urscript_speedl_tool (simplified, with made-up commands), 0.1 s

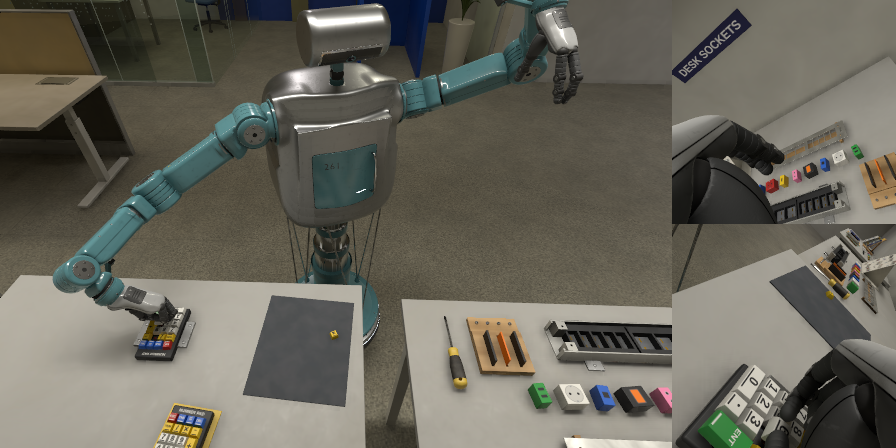R -436 779 485, 0 100 0, 100 0 -4, 4, tips 18 33 106, 18 59 108, 6 44 65. L 422 289 735, 0 100 0, -35 0 94, 96, tips 15 12 123, 21 -106 124, 4 -106 125. Base. Camera 819, 0 68 73, 100 0 0

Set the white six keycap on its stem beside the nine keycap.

right: speedl(in_tool([-0.007, 0.003, 0.021, 0.00, 0.00, 0.00]), a=5)
right: rq_move(255)
right: set_thumb([0.000, 0.000, 0.000])
right: set_index([0.000, 0.000, 0.000])
right: set_middle([0.000, 0.000, 0.000])
left: speedl(in_tool([0.000, 0.000, 0.000, 0.00, 0.00, 0.00]), a=5)
left: rq_move(0)
left: set_thumb([0.000, 0.000, 0.000])
left: set_index([0.000, 0.000, 0.000])
left: set_middle([0.000, 0.000, 0.000])
set_base([0.000, 0.000, 0.00])
